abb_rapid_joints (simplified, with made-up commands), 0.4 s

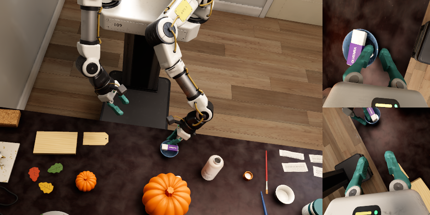R joints 1 38 4 107 60 39 58, 496 -49 196, 16 59 -79, 96 -26 0, 34. L joints -34 90 -53 93 -57 -74 -169, 517 153 26, 30 -49 -82, -94 0 -34, 13. Torso joints 684. Camera 1098 3 1126, -55 8 -83, -7 99 14
T_ROB_R: MoveAbsJ [0.7,37.9,3.6,106.7,59.6,39.4,58.2], v10, fine, tool0;
T_ROB_R: g_MoveTo 34.0;
T_ROB_L: MoveAbsJ [-33.8,89.6,-52.9,92.7,-56.5,-73.6,-169.3], v10, fine, tool0;
T_ROB_L: g_MoveTo 12.8;
Set_torso [683.9];

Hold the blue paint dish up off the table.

T_ROB_L: MoveAbsJ [-33.9,89.6,-52.8,92.8,-56.5,-73.5,-169.3], v10, fine, tool0;
T_ROB_L: g_MoveTo 0.0;
